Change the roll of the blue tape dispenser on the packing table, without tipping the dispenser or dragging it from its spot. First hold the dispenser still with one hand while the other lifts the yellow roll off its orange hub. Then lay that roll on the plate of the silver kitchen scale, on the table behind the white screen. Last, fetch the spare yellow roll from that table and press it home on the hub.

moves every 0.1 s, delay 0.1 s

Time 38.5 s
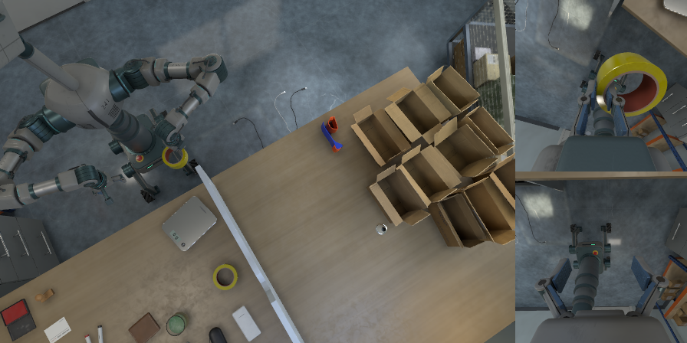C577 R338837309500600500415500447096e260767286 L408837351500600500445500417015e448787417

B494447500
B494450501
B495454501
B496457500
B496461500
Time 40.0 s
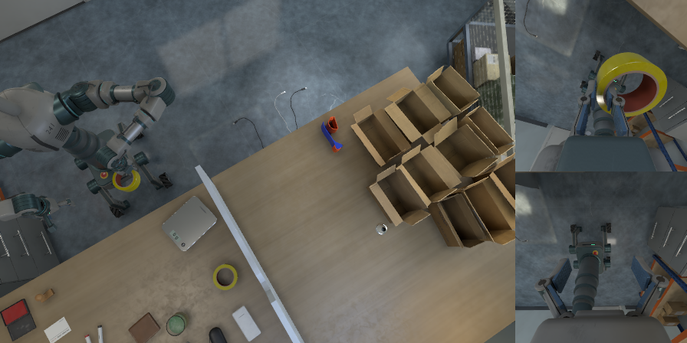C577 R291837286500600500415500447096e217767264 L361837328500600500445500417015e404787397

B517492489
B527487482
B536481476
B544477470
B550474465
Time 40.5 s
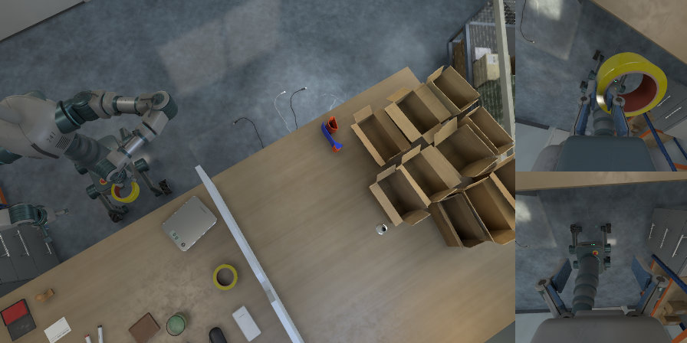C577 R288837270499600499412499453096e208768250 L360838308499600499440499420015e406787367

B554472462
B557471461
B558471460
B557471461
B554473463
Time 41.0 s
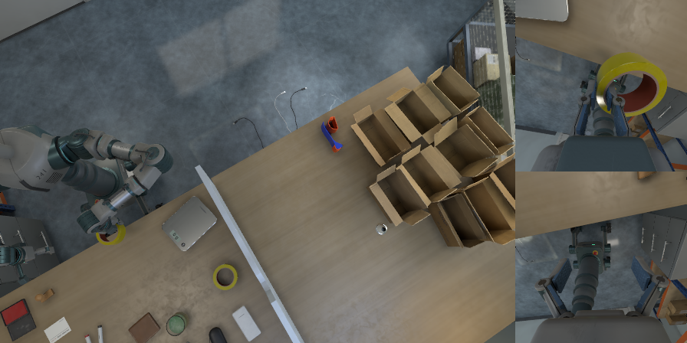C577 R272837233500600500406500466096e191768226 L349837260500600500429500430015e404787312

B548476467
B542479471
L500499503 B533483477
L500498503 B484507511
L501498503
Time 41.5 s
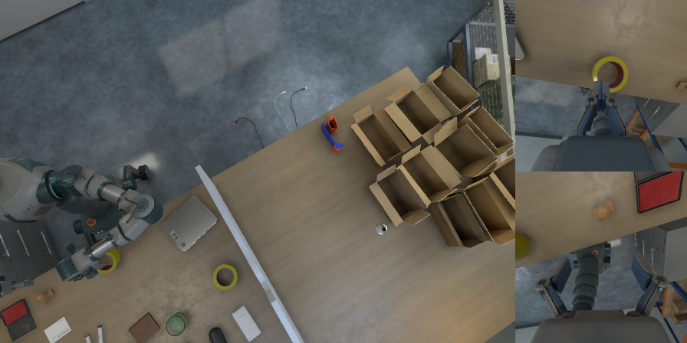C577 R257838207500600501403500476096e182767213 L336838226500600501422500437000e400787285

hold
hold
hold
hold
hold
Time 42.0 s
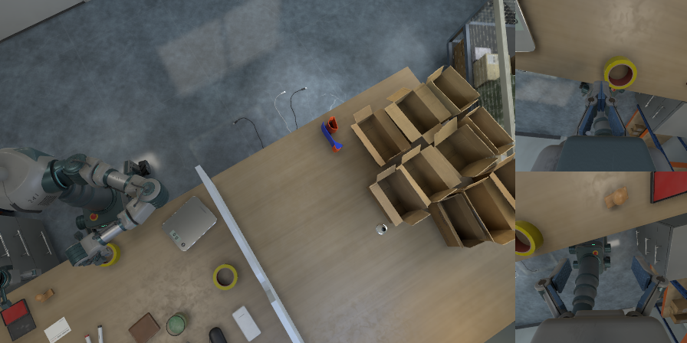C577 R265838217499600500404499473096e185768218 L344839239499600500424499435000e401788293

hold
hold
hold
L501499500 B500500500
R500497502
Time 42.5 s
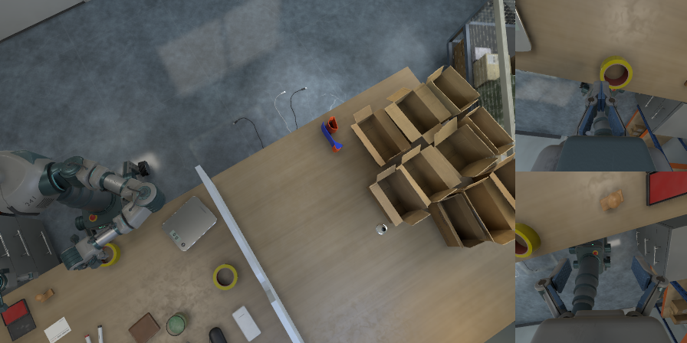C577 R263838217500600500404500473096e184767217 L341837238499600500424499435000e401787293

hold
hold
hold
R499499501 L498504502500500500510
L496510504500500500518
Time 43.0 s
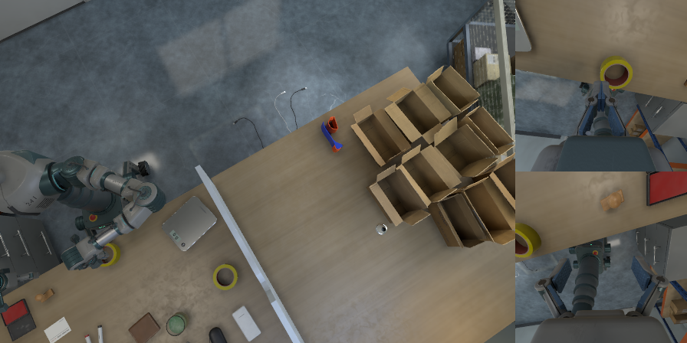C577 R263837217500600500404500473096e184767217 L341837239499600500424499435000e401788292

L492520507
L489530509500500499525
L487537510
L486540511500500500514
L489539510e498515491
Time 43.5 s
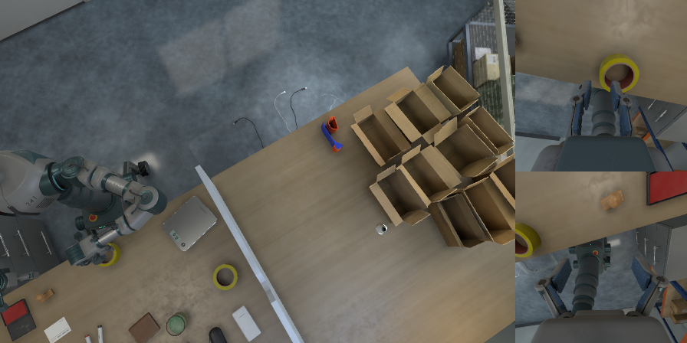C577 R262837217500600500404500473096e184767217 L336853243500600500424500435037e401795289

L493535506
L496530503
L498527502
L499520501
L500513502
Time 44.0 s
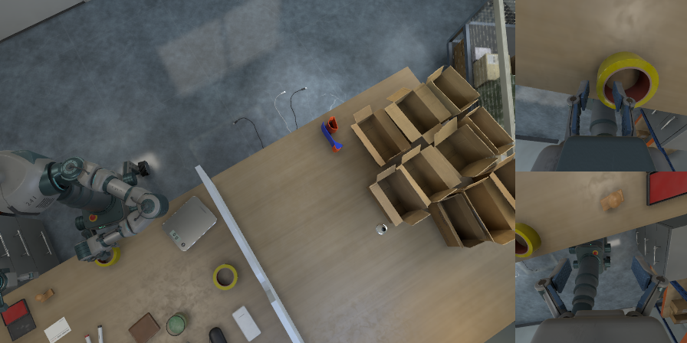C577 R262837217500600500404500473096e184767217 L333872245500600500424500435040e400802286

L500505501
hold
hold
L499498501500500499460
hold
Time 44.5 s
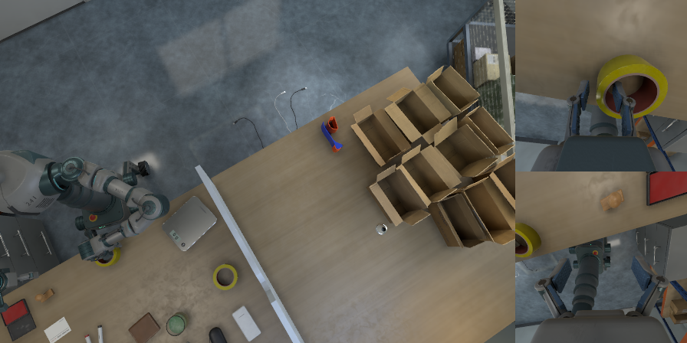C577 R262837217500600500404500473096e184767217 L334874245500600500424500435040e400803286

hold
hold
hold
hold
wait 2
L499492500
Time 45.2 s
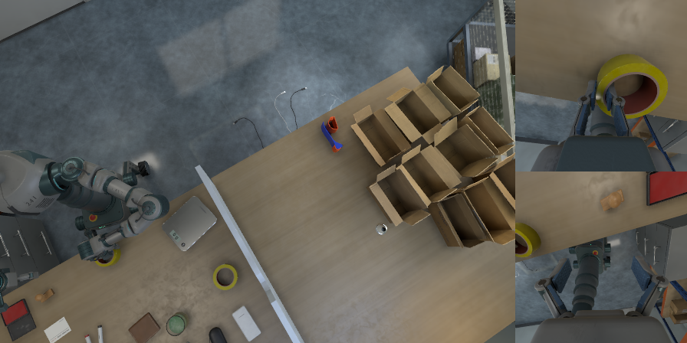C577 R262837217500600500404500473096e184767217 L333874245500600500424500435016e400803286

L499483500
L499469501e502485504
L500457501e500479505
Re501498500 L501448499e500476507
L503446497e499476507
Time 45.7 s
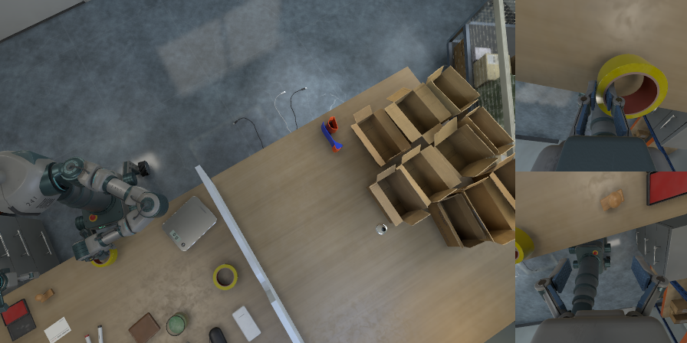C577 R263837217500600500404500473096e184766217 L334859245501600500424500435015e400794288

L509452494e501484508
L514457489500500501500e500485509
L513470490e499490505
L509482493
L504491496
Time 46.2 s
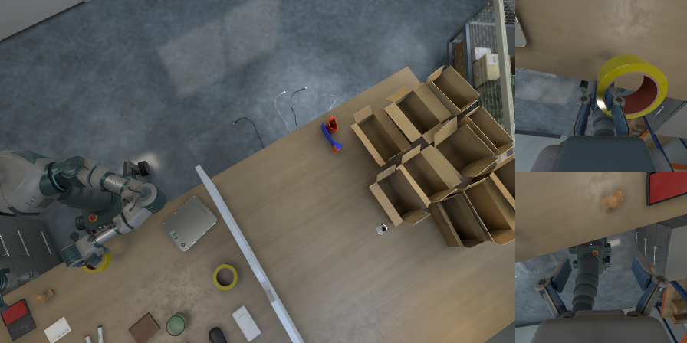C577 R262837217500600500404500473096e184767217 L339838241499600500424500435015e401787292

hold
L499498501
hold
hold
hold
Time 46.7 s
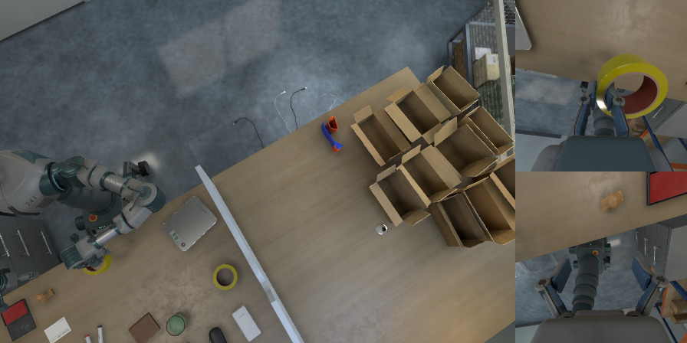C577 R262837217500600500404500473096e184767217 L340837240500600500424500435015e401787292

B504500499
B516497495
B530494490
B537492489
B533493490
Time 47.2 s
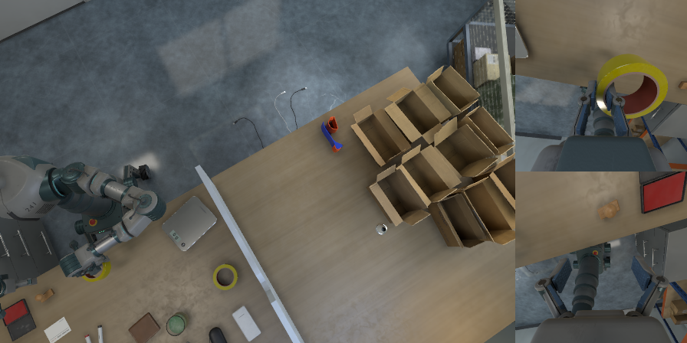C577 R262837206499600500403499475096e182767208 L340838227500600500423500437015e401787278

B521495493
hold
hold
hold
hold
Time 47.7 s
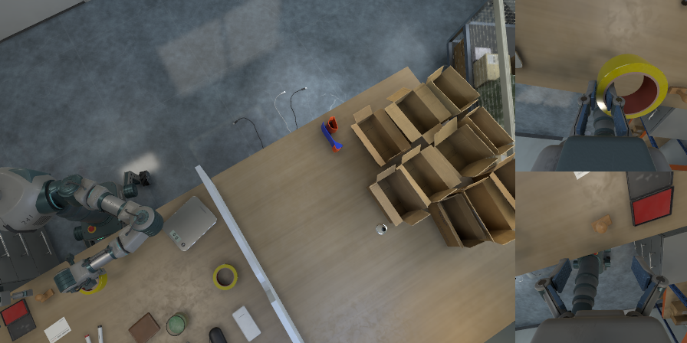C577 R260837201500600499403500476096e181767204 L338837221500600500422500438015e401787271

hold
hold
hold
hold
hold
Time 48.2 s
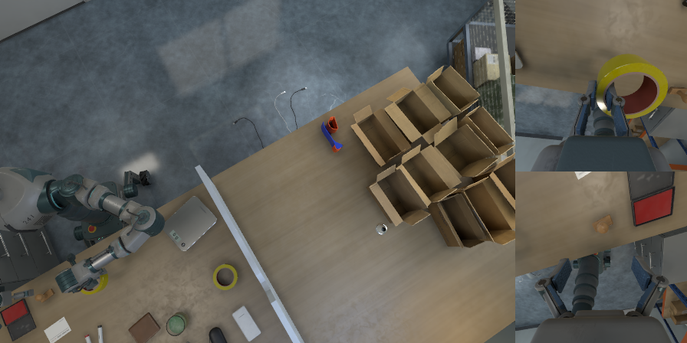C577 R260837201500600500403500476096e182767204 L338837221500600500422500438015e401787271

L504499505500499500500
L511500511500497500500
L521501519500493500500
L530503526500491500500
L536504531500490500500
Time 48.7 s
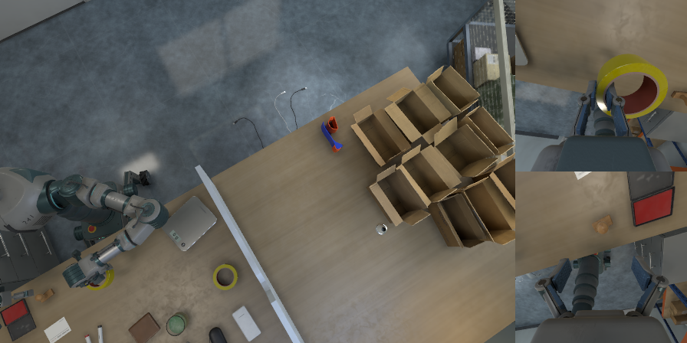C577 R260837201500600500403500476096e181767204 L348839228500600500428500431015e406791283

L539505534500488500500
L540505535500488500500
L540504535500488499500
L540504534501488499500
L540505534501488499500
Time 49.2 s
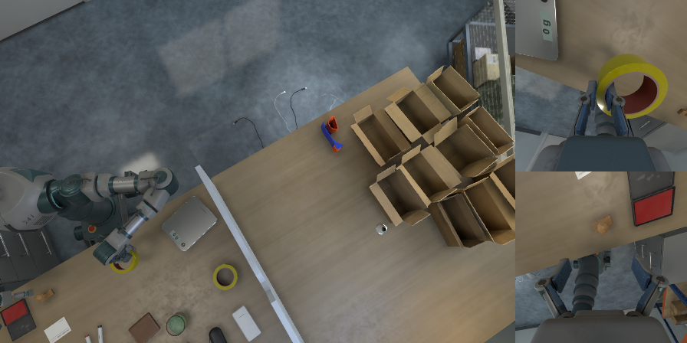C577 R260837201500600500403500476096e181767204 L370843246499600499445499416015e408803316

L539505534501488499500
Re500501499 L539504535500488500500e485522546
L540504534500488499500e483522542
L540505534500488499500e482511538
L540505535501488499500e482497536
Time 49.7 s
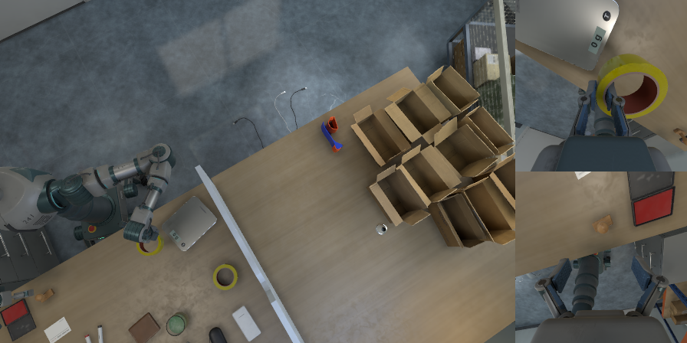C577 R260837201500600500403500476096e181767204 L393846264499600499465499406015e399814342

Re502501499 L540505535501488499500e481489534
L540504534500488499500e481483530
L539506533500489499500e484489523
L535513530500490499500
L530520525500491499500
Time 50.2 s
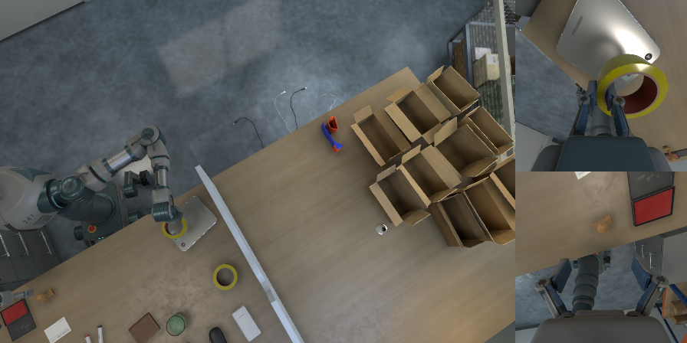C577 R260837201500600500403500476096e181767204 L415852282499600500486500401015e390809357

L521527518500493499500
L513530511500496499500
L506524505
L501515502e500504500
L499507501
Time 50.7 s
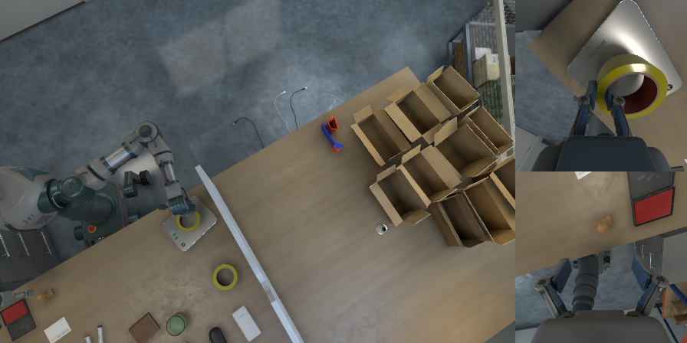C577 R260837201500600500403500476096e181767204 L422866287500600500493500400015e387809360

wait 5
L499497500
hold
hold
hold
L499499501
L499501501
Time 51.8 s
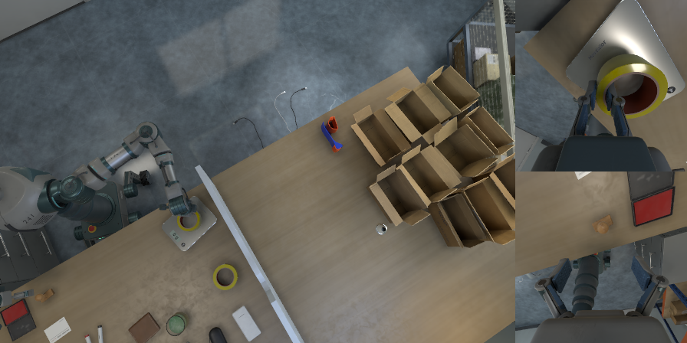C577 R260837201500600500403500476096e181767204 L422867287500600500493500400015e387810360

L500502501
L500503501
L500503501
L499503501
L499503501
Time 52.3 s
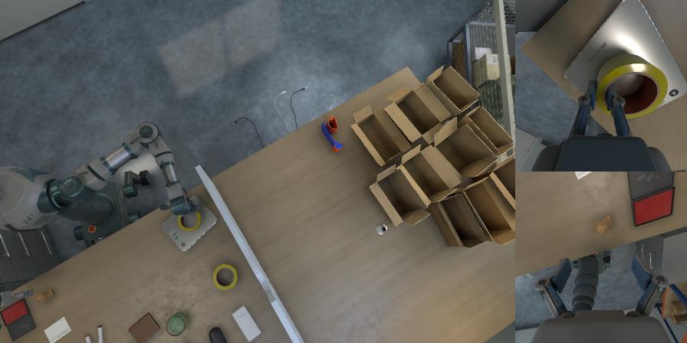C577 R260837201500600500403500476096e181767204 L422869287500600500493500400015e388810360

L499498501
hold
hold
hold
hold
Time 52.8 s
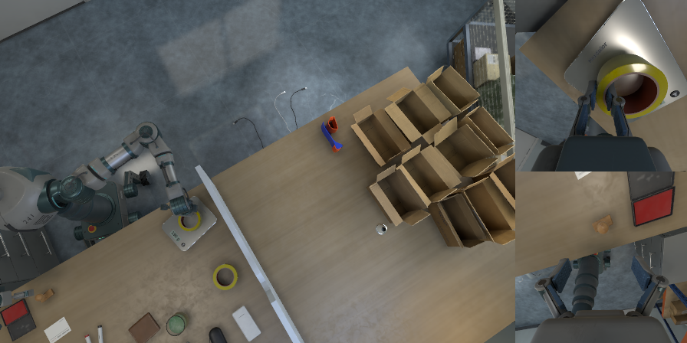C577 R260837201500600500403500476096e181767204 L422870287500600500493500400015e387810360

hold
L499497500500500500517
L499498500
hold
hold
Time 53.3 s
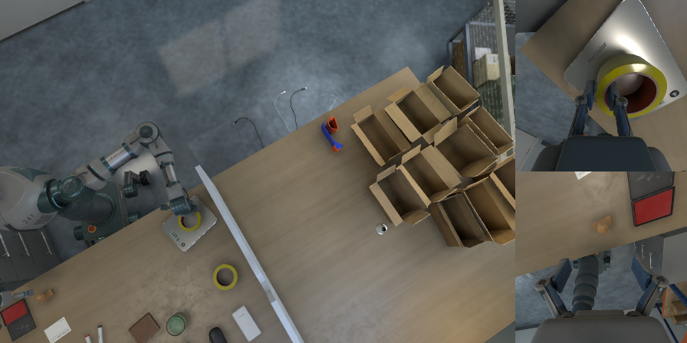C577 R260837201500600500403500476096e181767204 L422870287500600500493500400033e388810360

L499498501
L499494501
L499487501
L499476499500499500500
L501464497
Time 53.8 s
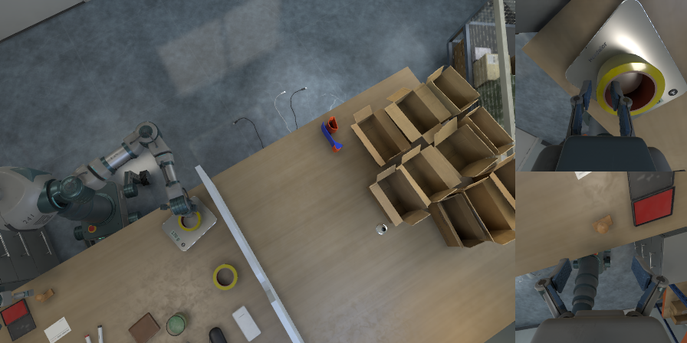C577 R260837201500600500403500476096e181767204 L422866287500600500493500400033e388809360

L508466485500498500500e514498484
L517479469500495500503e525499468
L524491458500493500500e530497458
L526499454500493500500e529498453
L527500454500493499500
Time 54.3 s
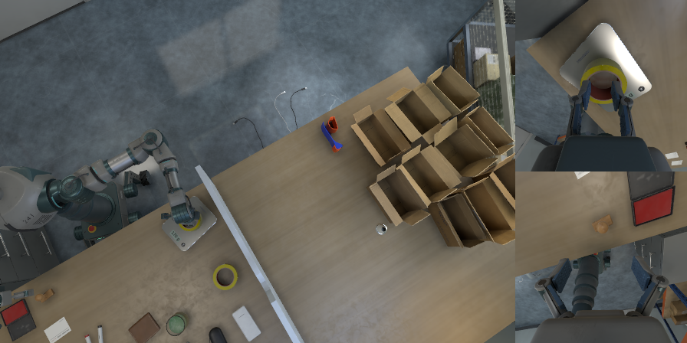C577 R260837201500600500403500476096e181766204 L431855272499600500501500400036e399807343

L526501455500492499500
L526500454500492499500
L526500454500493498503
L526501454499493498500
L526501454499492498503
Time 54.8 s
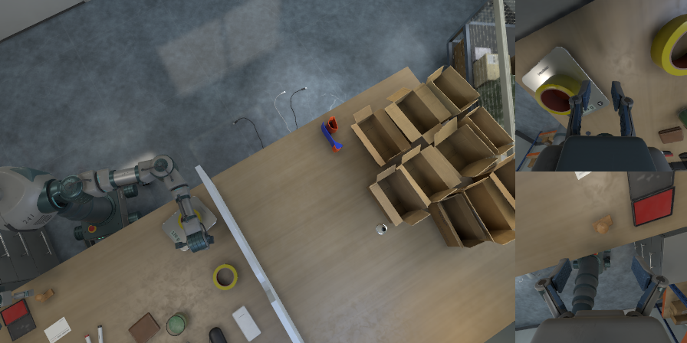C577 R260837201500600500403500476096e181767204 L445856247499600501515501401039e408805315

L525501456499493498500
L523500459499494499500
L518499468500495499500
L512499479500496498500
L506499490
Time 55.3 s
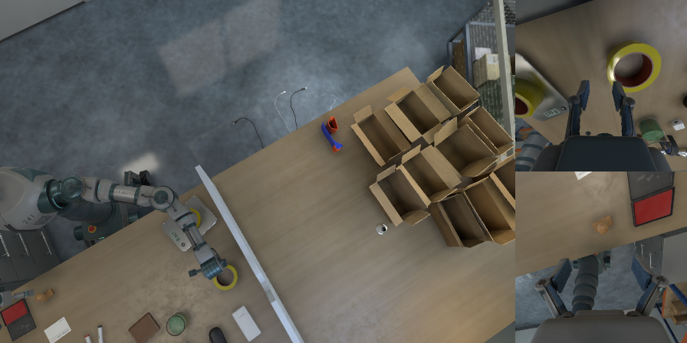C577 R260837201500600500403499476096e181767204 L457857225498600500527501404039e408805288

hold
hold
hold
L499499501
L500502501
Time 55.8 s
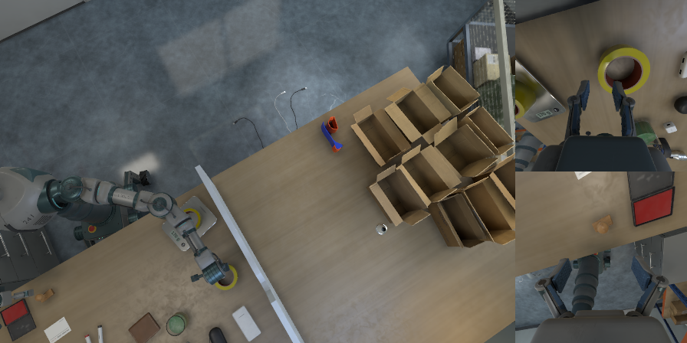C577 R260837201500600500403500476096e181767204 L458857224500600500528500404039e408805287

L500508501
L501516500
L501523501
L500525501
L499523501e498506494
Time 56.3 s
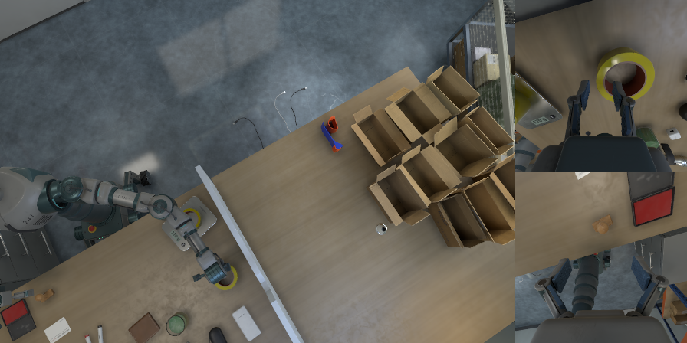C577 R260837201500600500403500476096e181767204 L459867224500600500528500404039e407809285

L499517501
L499510501
L498504501
hold
hold
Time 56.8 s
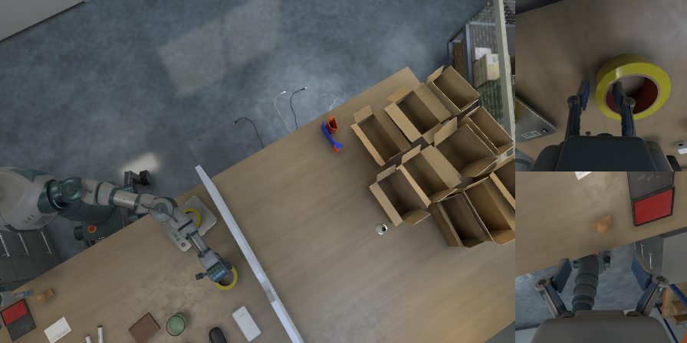C577 R260837201500600500403500476096e181767204 L460874224500600500528500404039e407810284

L498497501500500499461
hold
hold
hold
L499498501
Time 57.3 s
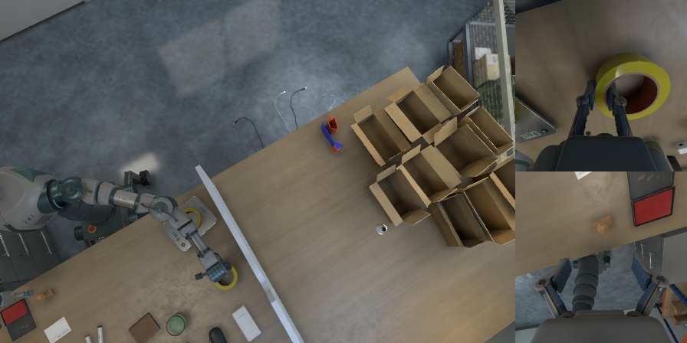C577 R260837201500600500403500476096e181767204 L459874223501600500527500404019e407810285

hold
hold
hold
L498491501
L498483501
L499468501499503500500
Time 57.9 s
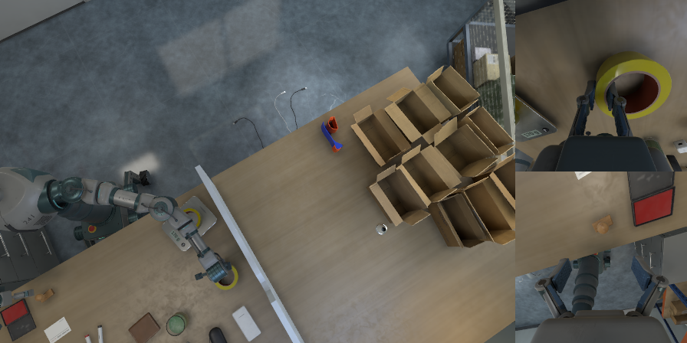C577 R260837201500600500403499476096e181767204 L460871224501600500528500404018e407809285

L498456501499508500500
L494449501500512500500
L487449501500515500500
L474459501500517500500
L460471501500517501500
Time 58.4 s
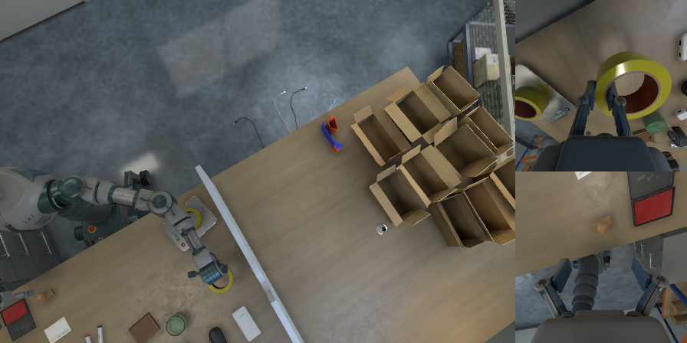C577 R260837201500600500403500476096e181767204 L454848224501600499504499400018e408802291

L451482501500517501500
L446489501500516501500
L444493501500516501500e502499516
L443494501500516502500e500498512
L444494502500515502500
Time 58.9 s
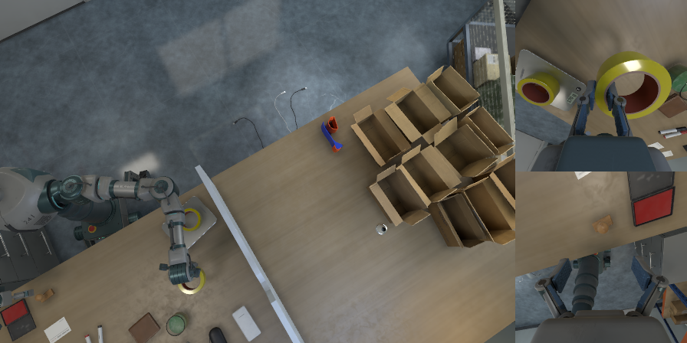C577 R260837201500600500403500476096e181767204 L426842224501600499474499404018e409802303

L445494502501515501500
L444493501501516501500
L444493500500516502500
L444494501500515502500
L443494501500516501500
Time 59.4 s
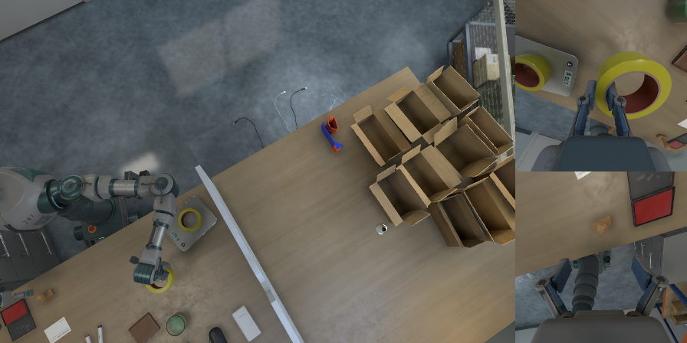C577 R260837201500600500403500476096e181767204 L397840225501600499447500415018e409802303

L444494501500516501500
L444493501500515501500e500494481
L447493501500514501500e499492479
L453494501500513501500e498493478
L464496501501510502500
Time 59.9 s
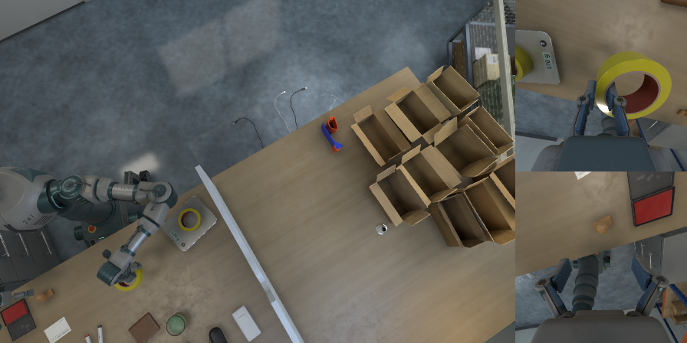C577 R260837201500600500403500476096e181767204 L369837226501600499426500433018e408799294

L477497501501506502500
L488498501500503501500
hold
hold
hold
B498501501
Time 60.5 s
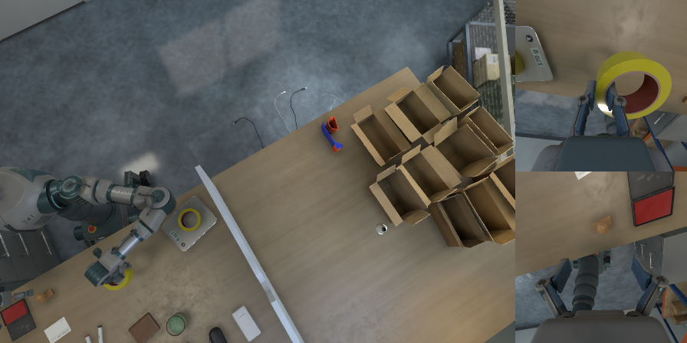C577 R260837201500600500403500476096e181767204 L363837226500600500422500437018e408798291

B492503503
B484506506
B475509509
B466512512
L501498503499500501500 B458514514
